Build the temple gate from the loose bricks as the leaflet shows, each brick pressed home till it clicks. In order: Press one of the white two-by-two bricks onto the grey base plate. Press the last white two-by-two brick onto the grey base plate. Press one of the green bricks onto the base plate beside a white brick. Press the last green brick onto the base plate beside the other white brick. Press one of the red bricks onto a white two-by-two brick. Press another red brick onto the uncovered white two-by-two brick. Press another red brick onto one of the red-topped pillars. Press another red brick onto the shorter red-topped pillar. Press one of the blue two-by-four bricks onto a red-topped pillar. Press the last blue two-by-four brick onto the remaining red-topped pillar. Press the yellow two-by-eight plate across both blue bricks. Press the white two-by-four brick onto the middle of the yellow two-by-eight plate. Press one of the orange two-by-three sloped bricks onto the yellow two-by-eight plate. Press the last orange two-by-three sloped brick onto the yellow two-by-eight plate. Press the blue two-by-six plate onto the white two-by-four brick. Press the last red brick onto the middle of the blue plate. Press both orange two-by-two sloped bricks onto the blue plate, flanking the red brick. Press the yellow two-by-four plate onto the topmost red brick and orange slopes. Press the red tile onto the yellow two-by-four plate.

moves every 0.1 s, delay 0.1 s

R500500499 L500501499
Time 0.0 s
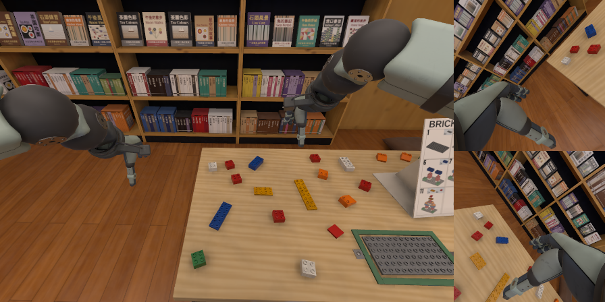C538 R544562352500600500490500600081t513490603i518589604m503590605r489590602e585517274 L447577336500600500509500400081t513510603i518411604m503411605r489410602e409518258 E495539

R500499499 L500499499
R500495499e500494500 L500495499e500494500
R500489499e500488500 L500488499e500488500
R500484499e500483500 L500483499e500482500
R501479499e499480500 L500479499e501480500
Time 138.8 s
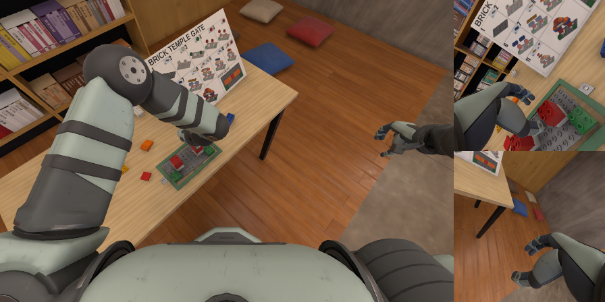C562 R611614319500600499516501599044t513511604i520567605m505568605r492534555e628573236 L470649342498600499571501429041t512488604i521435605m506434605r492465549e458546310 E500562

L445501494500489499500t500499500r500501504
L445503493500488500500e461498498
L445503493500487500500e461502497
L445503493500487500500
L445503493500487500500
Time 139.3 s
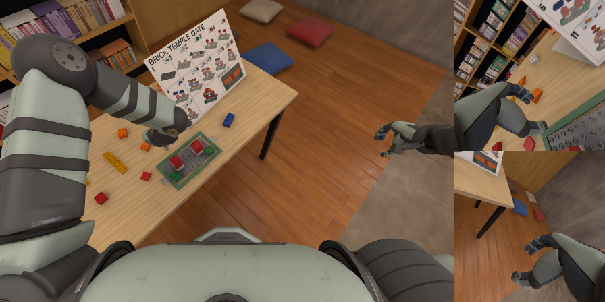C562 R611614319500600499516501599044t513511604i520567605m505568605r492534555e628573236 L439647339498600499584501445044t512489604i520433605m506432605r492466555e438543309 E500562

L445504493500488500500
L445503493500488500500
L445503493501487499500
L445503493501487499500
L445503493500487500500
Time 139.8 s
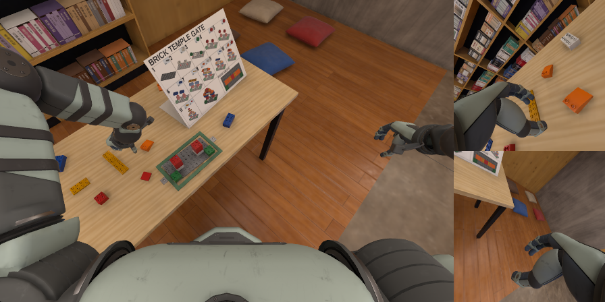C562 R611614319500600499516501599044t513511604i520567605m505568605r492534555e628573236 L410649336499600499594500466044t512489604i520433605m506432605r492466555e419543303 E500562

L446503493500488500500
L446503493500488500500
L445503493500487500500e476509486
L445503493500487500500
L446503493501487500500
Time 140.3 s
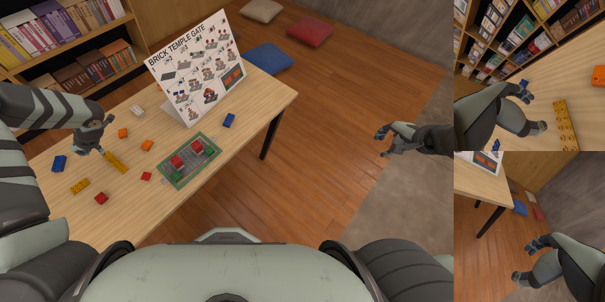C562 R611614319500600499516501599044t513511604i520567605m505568605r492534555e628573236 L380650333500600499599500489044t512489604i520433605m506432605r492466555e405546296 E500562

L446503493501488500500
L446503493500488500500
L447503494500490501500
L452504494501492501500
L464507495
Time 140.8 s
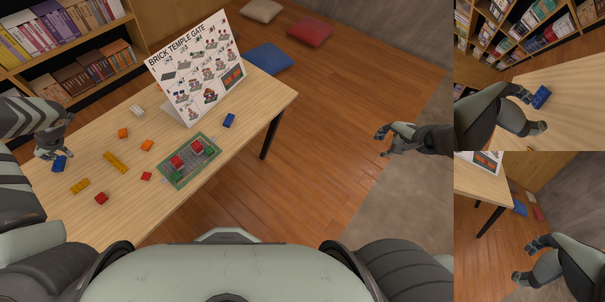C562 R611614319500600499516501599044t513511604i520567605m505568605r492534555e628573236 L351651330501600499599499511044t512489604i520433605m506432605r492466555e398554292 E500562

L477509497
L490506499500500500500
hold
hold
L500501499
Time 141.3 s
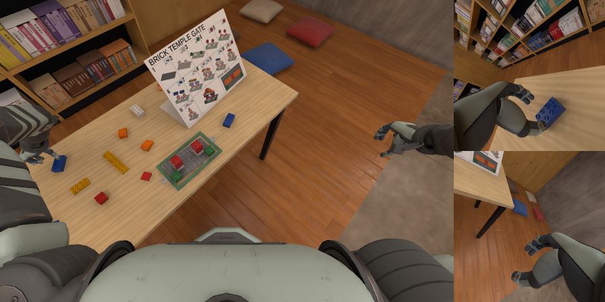C562 R611614319500600499516501599044t513511604i520567605m505568605r492534555e628573236 L340654329501600500599499515044t512489604i520433605m506432605r492466555e397561292 E500562

hold
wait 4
L501500499
hold
hold
hold
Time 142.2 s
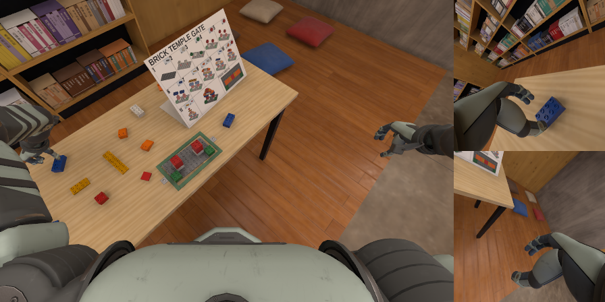C562 R611614319500600499516501599044t513511604i520567605m505568605r492534555e628573236 L340654329501600500599499515044t512489604i520433605m506432605r492466555e397561292 E500562

L500508500
L500515502500499501500
L500520502
L500520501
L500516500
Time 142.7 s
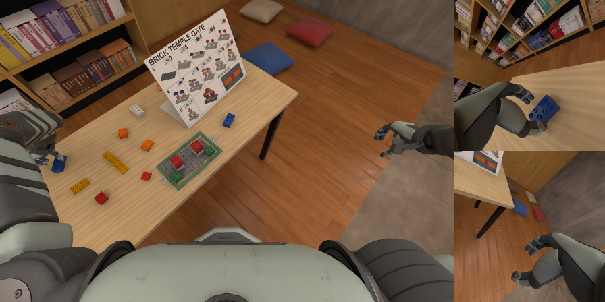C562 R611614319500600499516501599044t513511604i520567605m505568605r492534555e628573236 L340660329500600499599500516044t512489604i520433605m506432605r492466555e398566293 E500562

L500512499
hold
hold
hold
L500501499
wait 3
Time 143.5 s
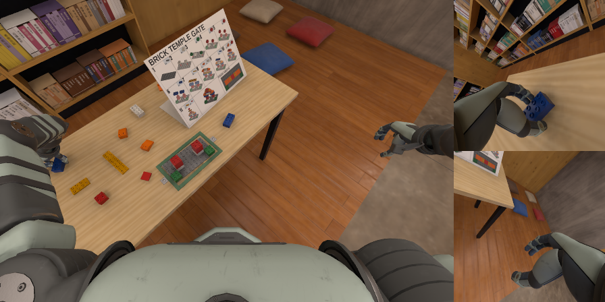C562 R611614319500600499516501599044t513511604i520567605m505568605r492534555e628573236 L340664329500600500599500516044t512489604i520433605m506432605r492466555e399571294 E500562

Lt500496500i500503500m500503500
Lt500493500i500507500m500507500
Lt500490500i500510500m500510500
Lt500489500i500511500m500511500
Lt500499500i500501500m500501500
Lt501490498i499503499m499503499r500500499
Lt502480494i499507498m499507497r500500497
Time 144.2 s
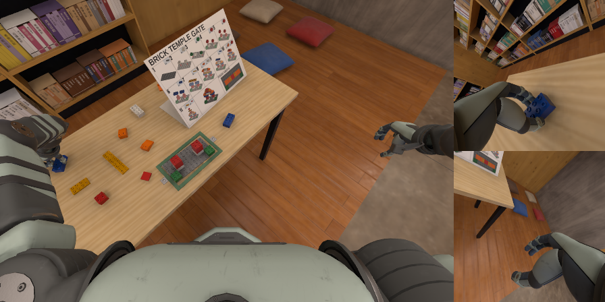C562 R611614319500600499516501599044t513511604i520567605m505568605r492534555e628573236 L340664329500600500599500516029t512482605i520441606m506441606r492466555e399571294 E500562

Lt503476492i499511497m499510496
Lt502478493i499511497
Lt502477492i498514496m500513495r500500498
Lr500500498
Lr500500498
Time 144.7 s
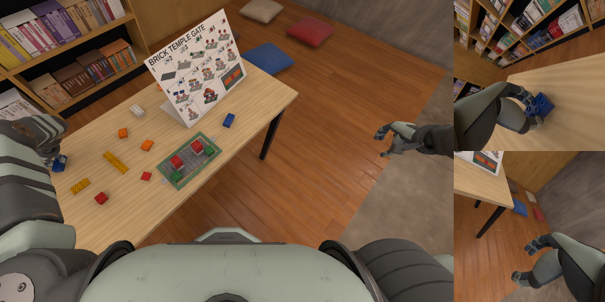C562 R611614319500600499516501599044t513511604i520567605m505568605r492534555e628573236 L340664329500600500599500516026t513479604i520441605m505441605r492466552e399571294 E500562

hold
L501495499r500500498
L503486499
L513480499500501500500
L529479499500503500500r500499499
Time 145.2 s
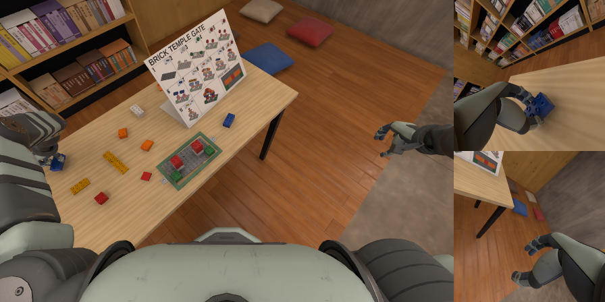C562 R611614319500600499516501599044t513511604i520567605m505568605r492534555e628573236 L341660329500600500599500516026t513479604i520441605m506441605r492466549e399568294 E500562

L543482499500507500500
L551487498500511499500
L553492497500514499500r500499499
L553494497500515500500
L554494498500515500500
